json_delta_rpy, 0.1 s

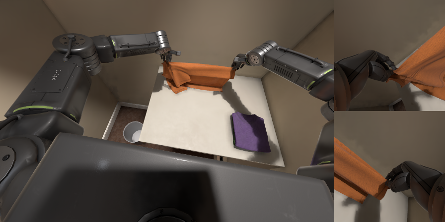R 678 -280 181, 5 0 -100, 100 0 5, 0, tips 13 41 101, 18 52 106, 3 49 105, -11 44 102, -24 45 92. L 675 102 182, 5 0 -100, -100 0 -5, 0, tips 13 -41 101, 25 -45 104, 5 -49 105, -11 -43 102, -23 -45 91. Base. Camera 118 10 639, 44 8 -89, 17 -99 0

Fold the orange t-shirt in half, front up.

{"right": {"position": {"x": 4.6, "y": -0.1, "z": 0.1}, "rotation": {"roll": -0.1, "pitch": -1.6, "yaw": 0.0}}, "left": {"position": {"x": 4.8, "y": 0.2, "z": -0.4}, "rotation": {"roll": -0.1, "pitch": -1.4, "yaw": 0.2}}}
